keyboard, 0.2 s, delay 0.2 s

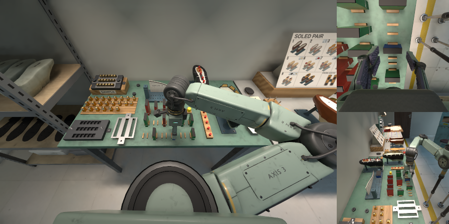R 27 474 284, 0 100 0, 1 0 -100, 63. Base. Head 1 50. Camera 544, 0 77 64, 100 0 0

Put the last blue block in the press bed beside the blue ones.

> f21 w1 x5
